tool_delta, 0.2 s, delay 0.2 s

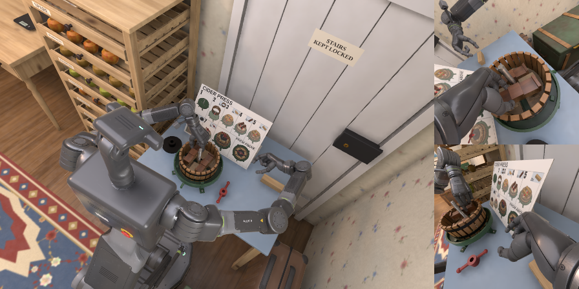R 330 1077 592, -75 64 -15, -20 0 98, 25, tips 15 19 124, 15 74 126, 6 44 74, -10 40 66, -21 39 59. L 35 1082 670, -13 98 -14, -84 -3 55, 17, tips 15 -24 124, 15 -67 125, 7 -45 62, -10 -43 56, -22 -41 51. Base. Camera 1225, 11 83 54, 99 -13 0

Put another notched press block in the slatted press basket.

R500500500500500500499t500500500i500500500m500500499r500500500l501500500 L497497517500502500485t502479494i503520494m500501501r500500500l500500500 B500500500
